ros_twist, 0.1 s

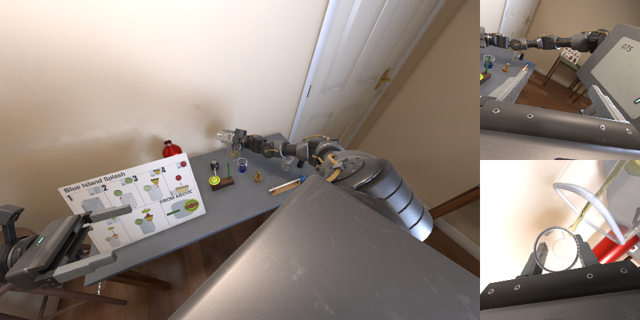R 682 -460 151, 94 33 -13, -29 53 -80, 51. L 356 51 389, -37 -93 -7, -88 33 34, 110. Base. Head -42 48. Camera 109 -54 719, 50 -46 -74, -67 -74 0

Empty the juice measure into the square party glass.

right_twist: {linear: {x: -0.009, y: -0.011, z: 0.021}, angular: {x: 0.35, y: -0.37, z: 0.00}}
right_gripper: {position: 0.045}
left_twist: {linear: {x: 0.000, y: 0.000, z: 0.000}, angular: {x: 0.00, y: 0.00, z: 0.00}}
left_gripper: {position: 0.110}
cmd_vel: {linear: {x: 0.000, y: 0.000}, angular: {z: 0.00}}
head: {pan: 0.00, tilt: 0.00}
